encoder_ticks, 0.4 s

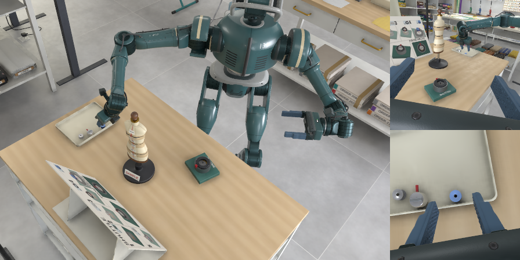R joints 82 75 -95 86 -112 98 134, 384 -572 62, -27 -42 -87, -85 53 1, 50. L joints 36 40 -11 97 -55 78 -62, 466 164 285, 3 -100 -7, -99 -2 -13, 110. Torso joints 302. Base. Camera 1412 -119 1242, -66 -4 -75, -13 99 7
2981,2899,964,3025,771,3163,3572,50,2461,2507,1921,3152,1427,2934,1342,110,302,0,0,2048

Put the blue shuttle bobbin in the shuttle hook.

2979,2897,964,3020,770,3158,3569,50,2461,2506,1921,3151,1427,2934,1342,110,301,0,0,2048
